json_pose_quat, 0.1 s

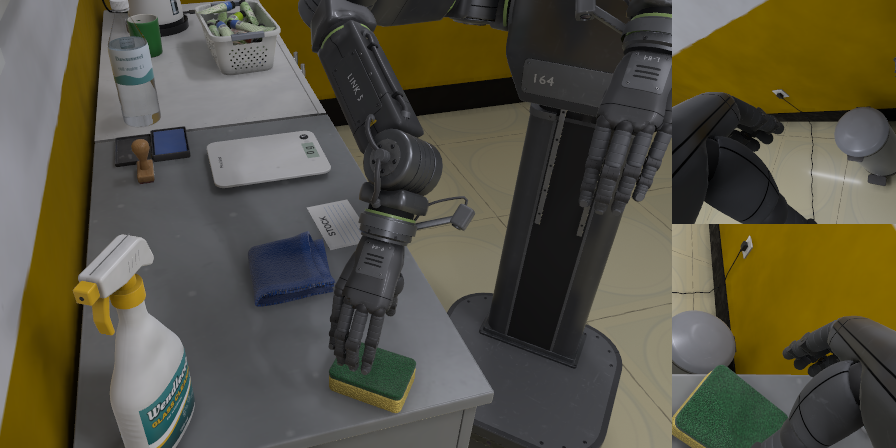R 650 -99 89, 0 0 -100, 100 10 0, 81, tips 13 -8 104, 18 87 105, 3 88 106, -11 88 102, -23 84 88. L 538 81 304, 0 0 -100, -100 0 0, 81, tips 13 10 103, 18 -89 104, 3 -90 105, -11 -90 102, -24 -88 86. Camera 1116 108 622, -70 -39 -59, -49 87 0
{"right": {"position": [0.650, -0.099, 0.089], "rotation": [0.000, 0.671, 0.741, -0.002], "gripper": 0.081, "thumb": [0.013, -0.008, 0.104], "index": [0.018, 0.087, 0.105], "middle": [0.003, 0.088, 0.106], "ring": [-0.011, 0.088, 0.102], "little": [-0.023, 0.084, 0.088]}, "left": {"position": [0.538, 0.081, 0.304], "rotation": [0.000, 0.707, -0.707, -0.001], "gripper": 0.081, "thumb": [0.013, 0.010, 0.103], "index": [0.018, -0.089, 0.104], "middle": [0.003, -0.090, 0.105], "ring": [-0.011, -0.090, 0.102], "little": [-0.024, -0.088, 0.086]}}

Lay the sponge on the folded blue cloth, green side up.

{"right": {"position": [0.649, -0.100, 0.078], "thumb": [0.013, -0.009, 0.104], "index": [0.018, 0.088, 0.105], "middle": [0.004, 0.088, 0.106], "ring": [-0.011, 0.089, 0.102], "little": [-0.023, 0.087, 0.086]}}
